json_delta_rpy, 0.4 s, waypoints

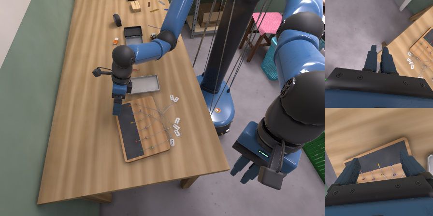R 712 -261 129, 33 -13 -93, -80 -56 -21, 93. L 816 216 331, 28 0 -96, -24 -97 -7, 14. Camera 976 100 739, -47 -25 -85, -48 88 0

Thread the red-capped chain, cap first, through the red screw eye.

{"right": {"position": {"x": -52.1, "y": -78.6, "z": 11.2}, "rotation": {"roll": 4.9, "pitch": 1.4, "yaw": -7.7}, "grip": 1.00}, "left": {"position": {"x": -0.1, "y": 0.1, "z": 0.0}}}
